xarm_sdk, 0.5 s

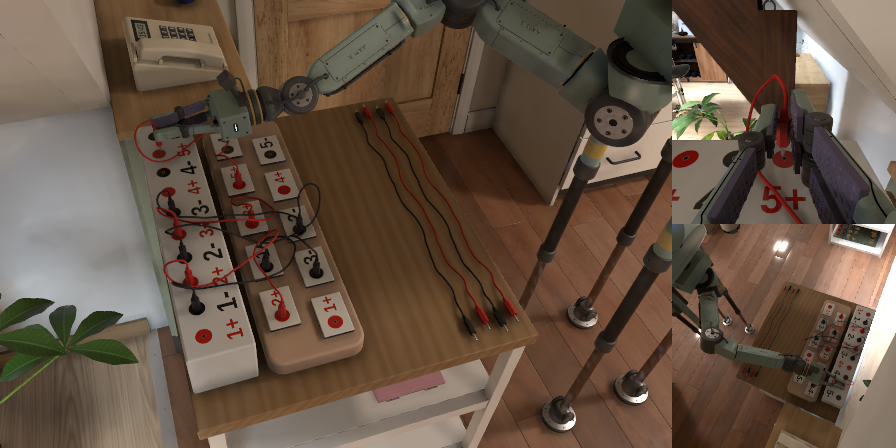R 1033 -185 148, 100 3 -8, 3 -100 -1, 11. Base. Camera 1041 749 920, -23 -62 -75, -95 30 4
arm.set_servo_cartesian([1032.9, -184.7, 148.3, -175.4, -85.4, -2.9])
arm.set_gripper_position(75)
base.move(0.0, 0.0, 0.0)

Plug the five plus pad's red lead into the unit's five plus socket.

arm.set_servo_cartesian([1033.7, -184.5, 143.9, -205.7, -85.8, 27.3])
arm.set_gripper_position(3)
